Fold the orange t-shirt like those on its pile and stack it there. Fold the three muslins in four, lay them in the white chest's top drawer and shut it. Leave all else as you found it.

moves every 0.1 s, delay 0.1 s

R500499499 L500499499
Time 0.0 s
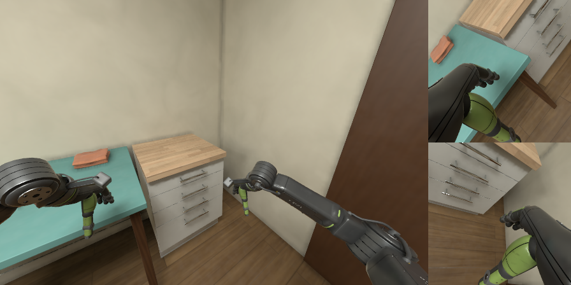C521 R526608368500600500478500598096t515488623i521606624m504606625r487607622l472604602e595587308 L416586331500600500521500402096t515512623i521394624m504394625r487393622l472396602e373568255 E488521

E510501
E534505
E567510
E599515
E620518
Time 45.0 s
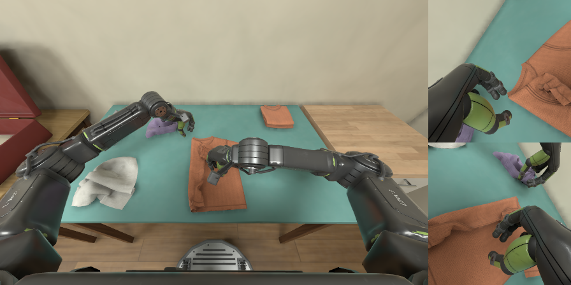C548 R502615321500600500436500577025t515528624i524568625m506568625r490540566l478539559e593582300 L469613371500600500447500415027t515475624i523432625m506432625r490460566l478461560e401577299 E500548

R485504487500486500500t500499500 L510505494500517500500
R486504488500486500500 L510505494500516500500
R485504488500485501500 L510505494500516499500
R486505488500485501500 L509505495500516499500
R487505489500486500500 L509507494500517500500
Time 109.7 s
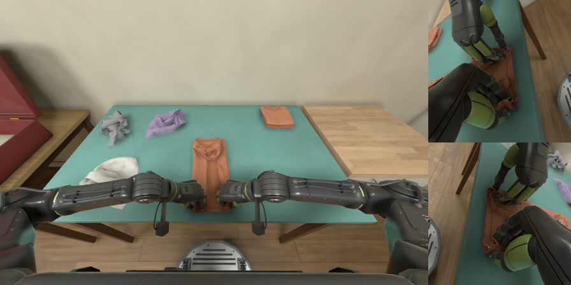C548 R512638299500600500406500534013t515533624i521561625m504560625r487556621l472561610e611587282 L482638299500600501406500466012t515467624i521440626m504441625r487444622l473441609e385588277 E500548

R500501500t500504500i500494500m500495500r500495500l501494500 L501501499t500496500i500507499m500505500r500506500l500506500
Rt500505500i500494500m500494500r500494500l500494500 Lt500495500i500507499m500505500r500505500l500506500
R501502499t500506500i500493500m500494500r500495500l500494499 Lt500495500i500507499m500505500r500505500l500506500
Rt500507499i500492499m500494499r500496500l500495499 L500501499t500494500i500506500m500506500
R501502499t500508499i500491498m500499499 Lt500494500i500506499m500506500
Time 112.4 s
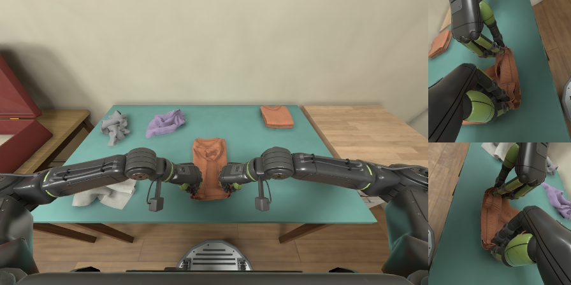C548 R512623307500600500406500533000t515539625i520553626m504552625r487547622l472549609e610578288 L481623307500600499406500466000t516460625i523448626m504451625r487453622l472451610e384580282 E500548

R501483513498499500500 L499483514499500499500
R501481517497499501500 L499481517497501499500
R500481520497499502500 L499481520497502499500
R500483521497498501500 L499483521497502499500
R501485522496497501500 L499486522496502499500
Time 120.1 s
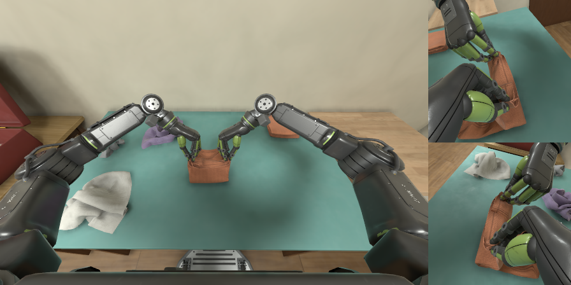C548 R512609332494591458401500515000t514540624i523552626m504552625r487547622l472549609e594575302 L478609332506591458401500486000t516460625i523448626m504451625r487453622l472451610e400578298 E500548

hold
R501501503499499500500 L500501504499500500500
R501504508498499500500 L500504508
R500507513498499501500 L500507513498501500500
R500509516498499501500 L500509516497502500500
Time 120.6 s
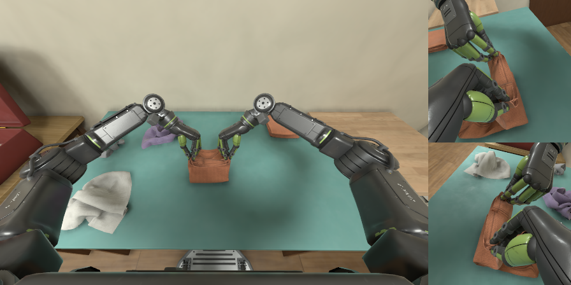C548 R512610335494590456401500514000t514540624i523552626m504552625r487547622l472549609e593575303 L478610335506590457401500486000t516460625i523448626m504451625r487453622l472451610e401578299 E500548

R501510516497498500500 L500510516497501500500e516499510
R500511515497498500500 L500511515497501500500
R500512514497499500500 L500511514497501499500
R500513513497499500500 L500513513497501499500
R500513513498498500500 L500513513497502500500
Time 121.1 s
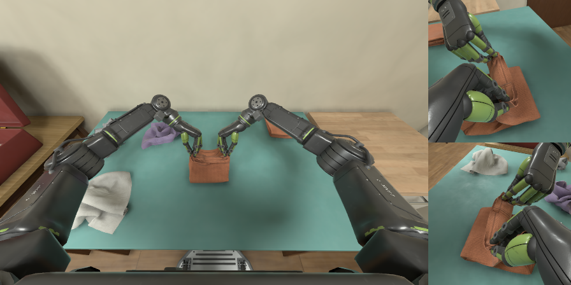C548 R512617344495587450401500511000t514540624i523552626m504552625r487547622l472549609e584577307 L478617344506587451401500489000t516460625i523448626m504451625r487453622l472451610e410579304 E500548

R500513513498498500500 L500514513497502500500
R500514512497499500500 L500515512498501500500
R500515511497499500500 L499515511498501500500
R500516510497499500500 L499515510497501500500
R500516509498499500500 L500516509497501500500
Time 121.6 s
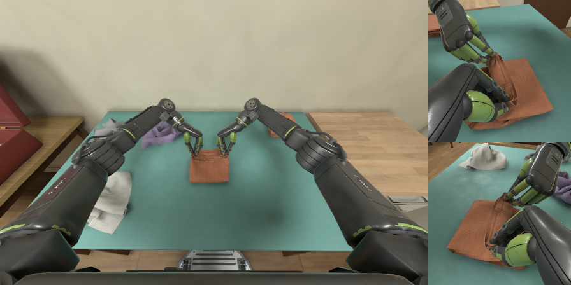C548 R512625351495583445400500508000t514540624i523552626m504552625r487547622l472549609e571579310 L478625351505584445400500491000t516460625i523448626m504451625r487453622l472451610e422580308 E500548

R500513507498499500500 L500513507
R500508503499499500500 L500508503499501500500
R500503499 L499503500
hold
L500498498501500501500
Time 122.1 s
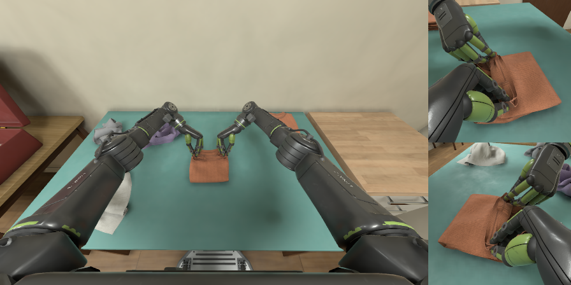C548 R512631354496582443400500507000t514540624i523552626m504552625r487547622l472549609e557578312 L478631354505582443400501493000t516460625i523448626m504451625r487453622l472451610e435579311 E500548

hold
L500499498
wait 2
L501498497
R501499497 L501498496
hold
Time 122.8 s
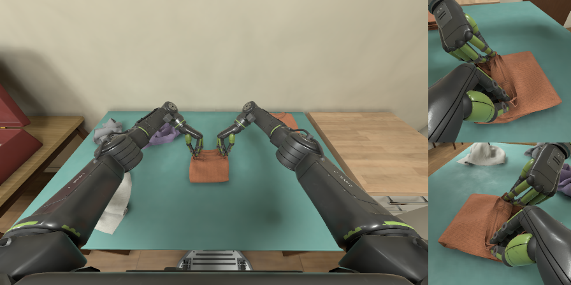C548 R512631354496582443400500507000t514540624i523552626m504552625r487547622l472549609e557577312 L478631354504582443400500493000t516460625i523448626m504451625r487453622l472451610e435579311 E500548

hold
R500498497
hold
Rt502516494i498491496m501497498r500502500l500502500 Lt501483493i497510496m501503498r500498500l500498500
Rt501505498i498500499m500504500r500508500l499508501 Lt500495497i498500499m500495500r500492501l499492501
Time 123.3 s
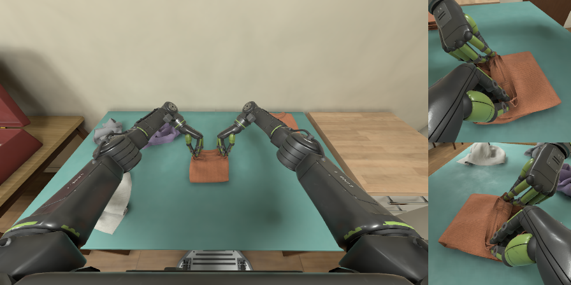C548 R512631354496582443400500507000t514540624i523552626m504552625r487547622l472549609e557578312 L478630354504582443400500493000t516460625i523448626m504451625r487453622l472451610e434579311 E500548

Rt501492500i499512501m500512500r499520502l499515501 Lt499508499i499488501m500486501r500485501l499486500
Rt501487500i499514500m500512500r500514500l500516500 Lt500513500i499486500m500488500r500483500l500484500
Rt501485500i499515499m500512500r501508499l501510500 Lt500515500i499483500m500487500l501490499
Rt500491500i500507499m500506500r501505499l501507499 Lt500509501i499493499r500493499l501493499
Rt500497500i500502499 Lt500503500i500499499l501496500
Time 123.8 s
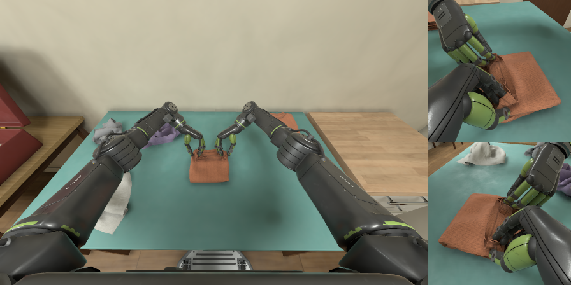C548 R512631354496582443400500507020t515530624i521565626m504564625r487563622l472565609e557578312 L478631354504582443400500493019t515470624i521435626m504438625r487436622l472435610e434579311 E500548

Ri500499500
Ll500498500
hold
hold
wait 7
R501494500502501500500 L499494500502500500500
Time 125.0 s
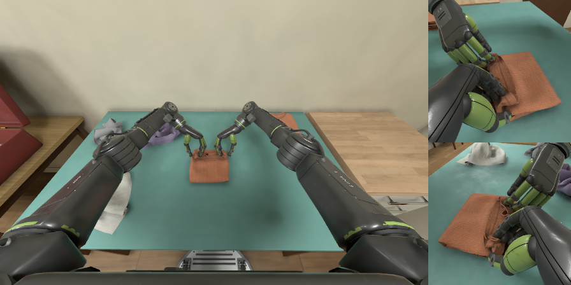C548 R512631354496582443400500507025t515527624i521567625m504567625r488567622l472569609e557578312 L478631354504582443400500493025t515473624i521433625m504433625r487433621l472431609e434579311 E500548

R502489502504501500500 L498489502504499500500
R503485502507502499500 L497485503507498501500
R503483501510503499500 L497483502509497501500
R503484499511503499500 L498483499511497501500
R501486497511503499500e529495495 L499486496511498501500e472496492
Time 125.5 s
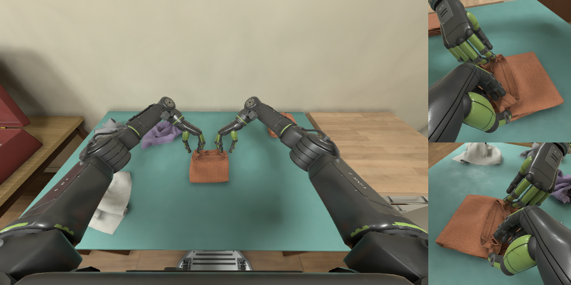C548 R513625356496587452400500510025t515527624i521567625m504567625r488567622l472569609e568577311 L477625356504587451400500490025t515473624i521433625m504433625r487433621l472431609e425578309 E500548

R500487494512503499500 L500488494512498501500
R500487492513503499500 L500488492513497501500
R500489489513503498500 L500488489513497501500
R500490487513502498500 L500490487513497502500
R500493488511502499500 L500493488511498502500
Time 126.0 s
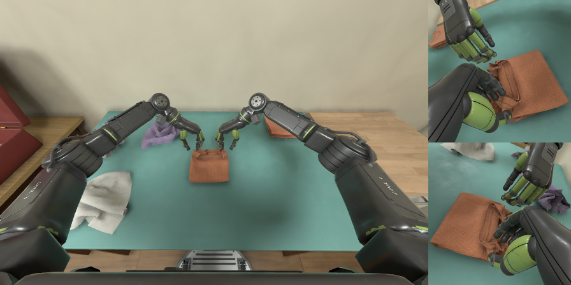C548 R513619354496596474401500515025t515527624i521567625m504567625r488567622l472569609e585575307 L477619353504596474401500485025t515473624i521433625m504433625r487433621l472431609e408577303 E500548

R500496491508501499500 L501495491508499501500
R500498495 L501497495504499500500
R500498498501500500500
hold
hold
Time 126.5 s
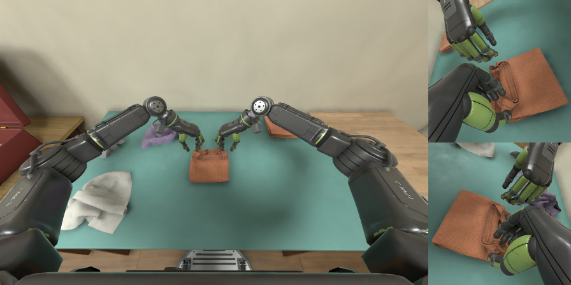C548 R513617351498599486401500517025t515527624i521567625m504567625r488567622l472569609e592574304 L477617350502599486402500483025t515473624i521433625m504433625r487433621l472431609e402577300 E500548

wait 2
L500499499
R500500500
hold
R500499499
hold
L500499499
R500499495501500500500 L501499496501500500500
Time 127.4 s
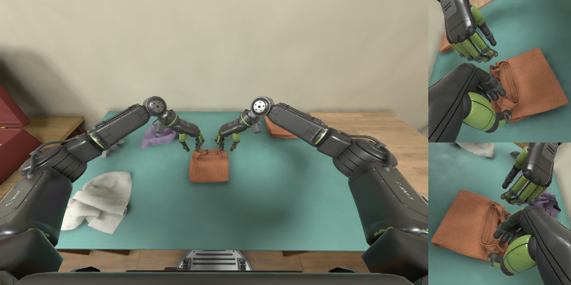C548 R513617351498599486401500517025t515527624i521567625m504567625r488567622l472569609e592574304 L477617350503599486402500483025t515473624i521433625m504433625r487433621l472431609e402577299 E500548

R498499489503500499500 L502500489503500501500
R496501482505500499500 L503501482506500501500
R495503477507500499500 L504502477507500501500
R495505476507501499500e513499492 L505504476507500501500e487500490
R495506478506501499500 L505507478506500501500
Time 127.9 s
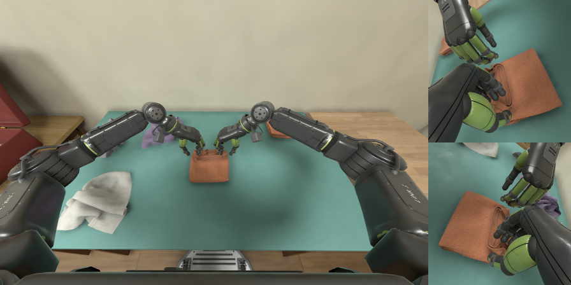C548 R511618344499600493401500517025t515527624i521567625m504567625r488567622l472569609e596575301 L478618344501600493402500483025t515473624i521433625m504433625r487433621l472431609e397577296 E500548

R496508481504500500500 L504509481504500500500
R496511484502500500500 L504510484502500500500
R496514487 L504514487
R497519489 L503519488
R498518494 L502519493
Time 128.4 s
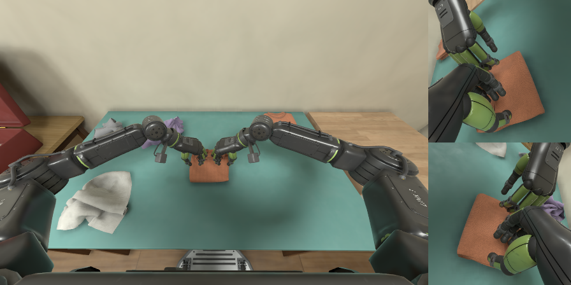C548 R509624335500600500402500518025t515527624i521567625m504567625r488567622l472569609e600577298 L480624335500600500402500483025t515473624i521433625m504433625r487433621l472431609e393579292 E500548

R499513502 L501512502
R500507511 L501507512
R500503519 L501503519
R500502523 L500501523
R500501523 L500500523
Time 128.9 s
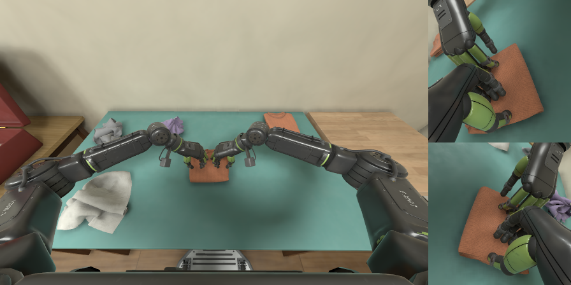C548 R508631339500600500402500518025t515527624i521567625m504567625r488567622l472569609e597580299 L481631338500600500402500483025t515473624i521433625m504433625r487433621l472431609e396582293 E500548

R501499521 L500500522
R501499521 L500500520
R501500521 L499500521
R500500521 L499500521
R501500522 L500500522
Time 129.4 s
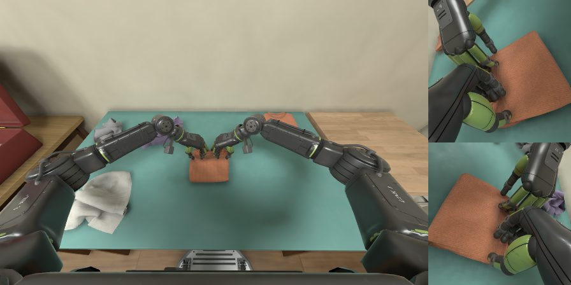C548 R509632350500600500402500518025t515527624i521567625m504567625r488567622l472569609e591580302 L481631350500600499402500483025t515473624i521433625m504433625r487433621l472431609e402583297 E500548

R501501523e484497509 L500501524e517496512
R500501523 L500501524
R500501521 L500501521
R502498516 L499498515
R503494510501501500500 L498494509501499501500
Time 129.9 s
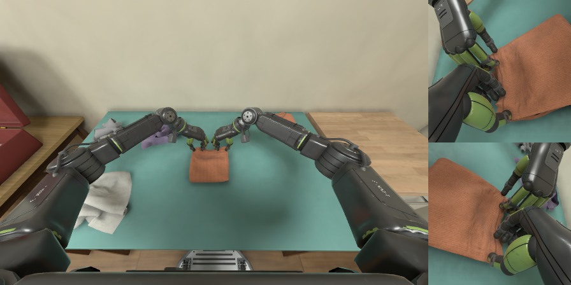C548 R509633364500600499402500518025t515527624i521567625m504567625r488567622l472569609e582580306 L480633364500600500402500483025t515473624i521433625m504433625r487433621l472431609e411582303 E500548

R505487506501503500500 L495488506501497501500
R507480503500505500500 L493480503500495500500
R508478502500505500500 L492477502500495500500
R507481500500504500500 L493481501500496500500
R505488499500503500500 L496488500500497500500
